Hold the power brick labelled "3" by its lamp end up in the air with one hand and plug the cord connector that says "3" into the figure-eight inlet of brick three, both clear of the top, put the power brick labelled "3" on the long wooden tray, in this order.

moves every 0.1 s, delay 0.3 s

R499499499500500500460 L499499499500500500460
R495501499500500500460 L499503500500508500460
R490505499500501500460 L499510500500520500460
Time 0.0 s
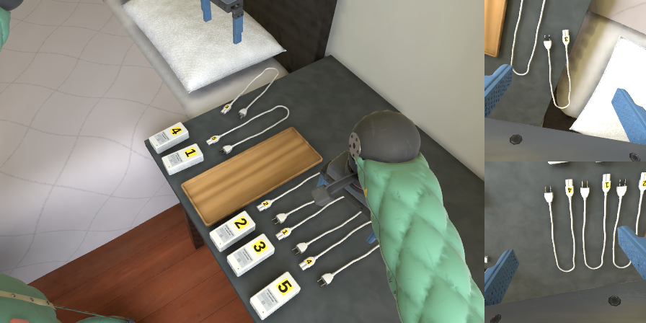C556 R553652322500600500435500576110e556616196 L493641446500600500435500576110e368605440

R479512499500502500460 L499519501500534500460e507517505
R469520498500502500478 L499525501500544500460e507518505
R460526498500502500500 L499528502500550500464e506522506
R457529497500503500500 L500529501500553500500e507524506
R457528497500504500500 L500529501500552500500e507522505
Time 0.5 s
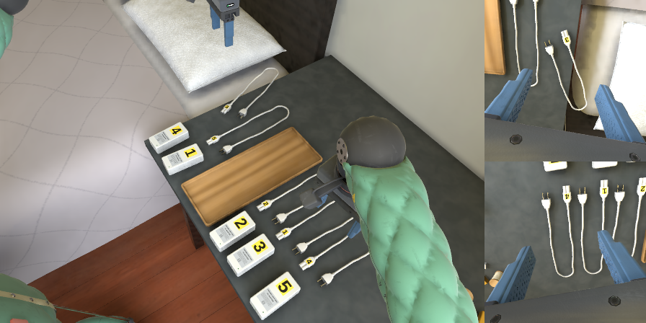C556 R548655321500600500437500577065e557617196 L494647447500600500464500593060e368609441

R456530497500503500500 L500531501500554500500e507523505
R457530497500503500500 L500529502500553500500e506524505
R458529497500503501500 L500529502500552499500e507523505
R459532497501503500500 L500529501500552499500e506521504
R462535498501503500500 L500529501500552500500e507520503
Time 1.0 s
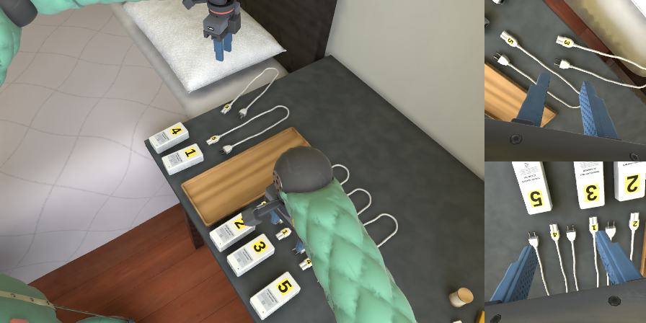C556 R526671320501600500441501580065e558620198 L494663448500600500554500584034e367619444

R467538498502502498500 L500529500500553500500e508519502
R473539499503501496500 L501529501500553500500e507519502
R480533498504500495500 L500526501500550500500e507519502
R486524499 L500523500500546500500e507518502
R493513499502500498500 L500520499500535499500e506514501
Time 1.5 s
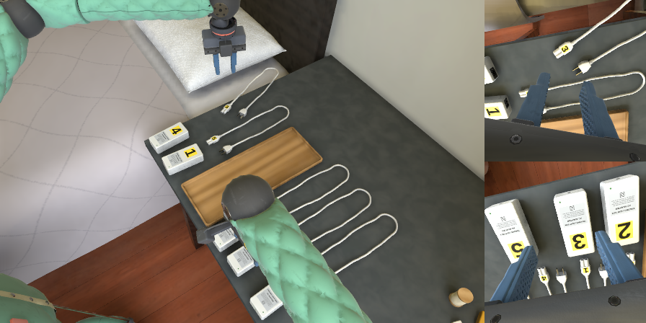C556 R509687319502600501445500583065e560624204 L494677449500600500599500516034e367628446

L500517499500523500500e507511500
L499523500498512501500
L499533499495505503500
L499536499495501503500
L500529499496500503500
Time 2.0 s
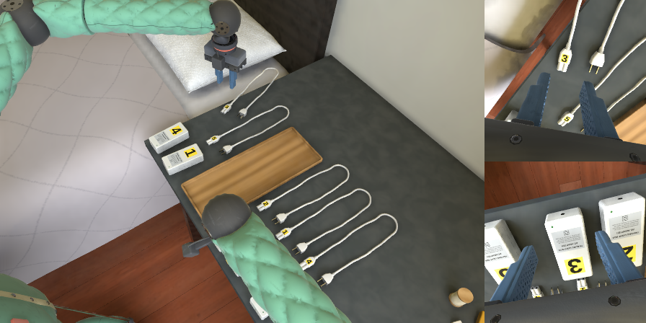C556 R503699319508600505445500583065e561628208 L495690449499600499585500447034e368635447

L499515499
hold
hold
hold
L500499500
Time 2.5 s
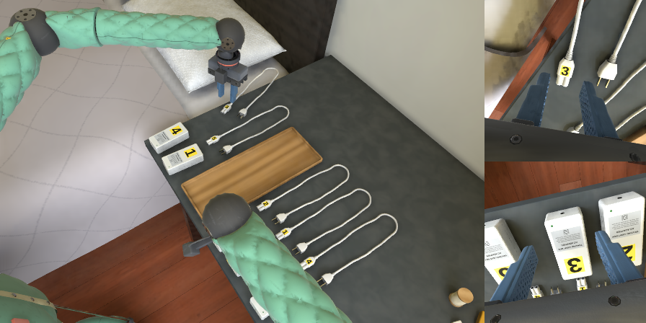C556 R503699319507600505445500583065e561628208 L494704449495600493583500445034e370642447

hold
hold
R499498499
hold
hold
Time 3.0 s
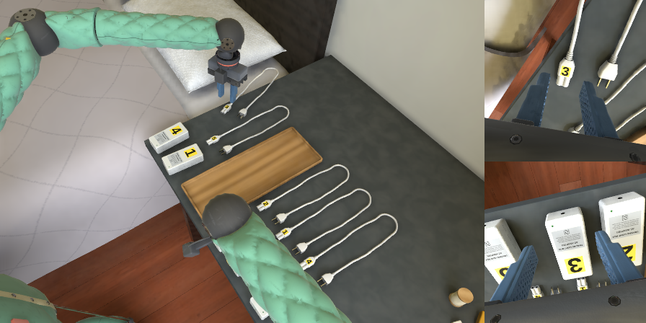C556 R503699319507600505445500583065e561628208 L494704449495600493583500445034e370643447

hold
R499504499500500500494 L500502499
R498511499 L500506499e508502499
R498520499 L500513499
R499526500500500501500 L500518499
R499529499e502515508 L500519499
R499525500e502514508 L500515499
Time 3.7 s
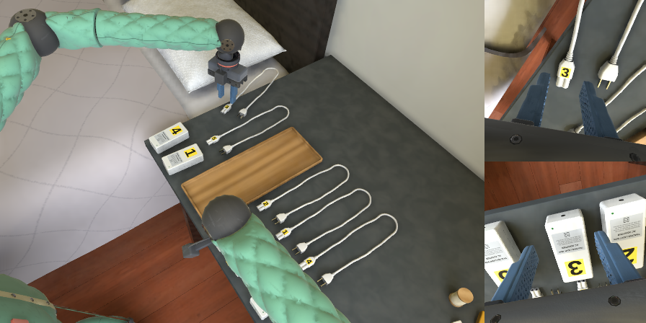C556 R503701319507600505445500583059e561629208 L494706449495600493583500445034e370643447

R499518499e502511505 L499509499
R499511499 L499506499
hold
hold
hold
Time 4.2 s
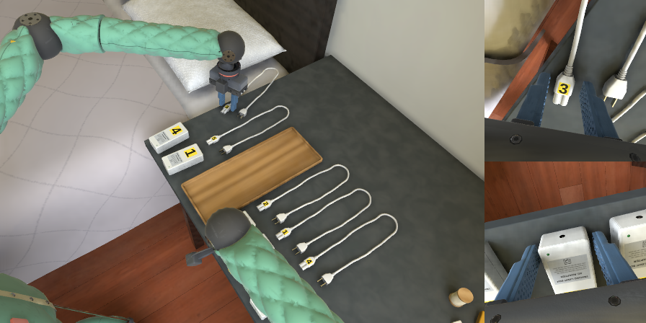C556 R503714319506600505445500583059e562635210 L495714449495600493583500445034e371646447

R499499499500500500460 L499499499500499500466
R499499499500500500460
R500499499500500500460
R500499499500500499460 L500498499
R500499499500500500490
R499499500500500500490
